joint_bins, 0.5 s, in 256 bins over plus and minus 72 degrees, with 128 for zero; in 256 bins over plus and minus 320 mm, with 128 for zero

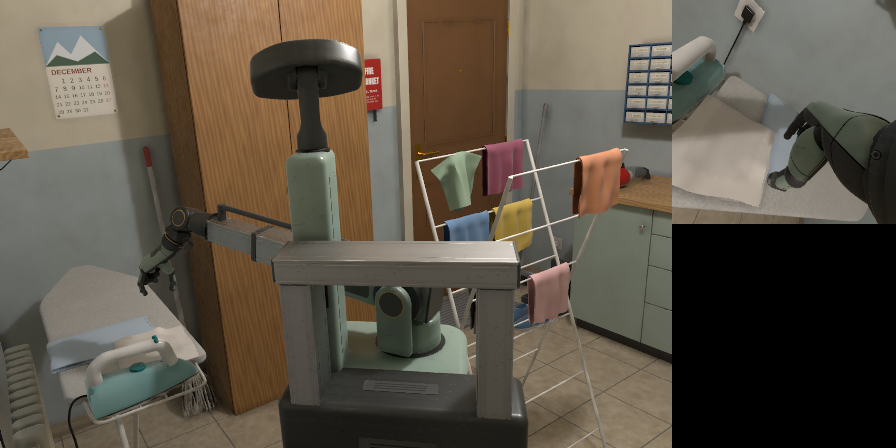R joints -71 99 143 143 23 -68 -55, 227 749 1055, 15 9 -98, -50 87 0, 39, tips 14 10 124, 15 84 125, 6 43 74, -10 41 66. Torso joints 644. Camera -1105 -122 1656, 93 23 -28, 22 -97 -7

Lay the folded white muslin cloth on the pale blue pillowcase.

124 124 134 134 127 131 129 105 128 128 128 128 128 128 128 128 128 128 128 128 128
